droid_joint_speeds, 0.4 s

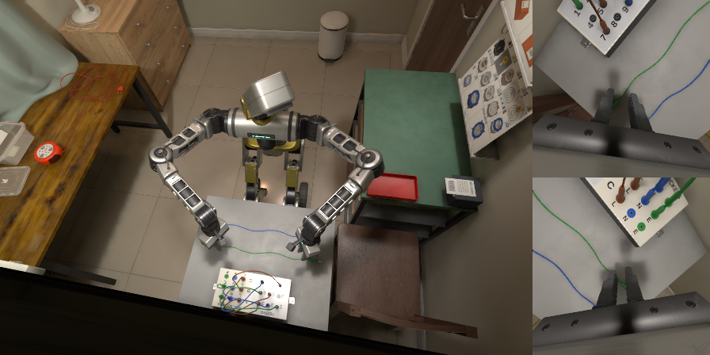R joints 108 28 -110 85 -82 67 -7, 550 -111 118, 26 10 -96, 86 -48 18, 15. L joints 117 45 -122 92 -75 60 -21, 537 218 117, 27 -15 -95, -87 -47 -17, 26. Torso joints 307. Base. Camera 797 219 1265, -44 -15 -88, -16 98 -9

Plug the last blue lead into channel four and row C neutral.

[0.20, -0.24, -0.29, 0.18, 0.07, 0.67, -0.24, 0.73, 0.09, -0.32, -0.13, 0.19, -0.24, 0.75, -0.07, 0.77, 0.000, 0.000, 0.000, 0.000]
